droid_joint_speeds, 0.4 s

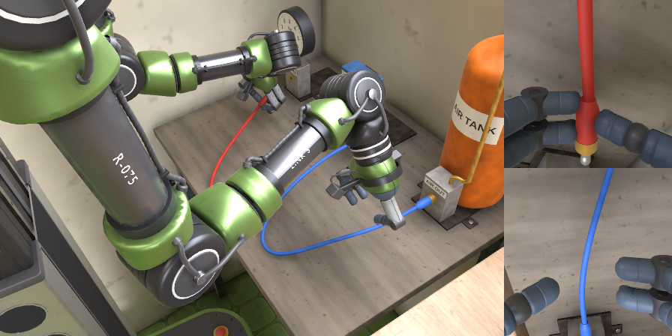R joints -19 -1 101 -35 -103 -83, 448 -143 122, 4 11 -99, -10 99 10, 38, tips 0 -29 129, 12 27 130, -12 27 130. L joints -2 2 81 -47 -98 -58, 455 320 43, 10 22 -97, -46 88 15, 8, tips 0 12 126, 12 -13 130, -12 -13 130. Torso joints 845. Base. Camera 111 -561 794, 22 66 -72, 91 -41 -11

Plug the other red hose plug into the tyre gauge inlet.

[0.00, 0.00, 0.00, 0.00, 0.00, 0.00, 0.69, 0.000, 0.000, 0.000, 0.000, 0.000, 0.000, 0.000, 0.000, 0.000, 0.04, 0.16, -0.27, -0.36, 0.29, -0.43, 1.00, 0.000, 0.002, 0.001, 0.000, 0.000, 0.000, 0.000, 0.000, 0.000, 0.000, 0.000, 0.000, 0.000]
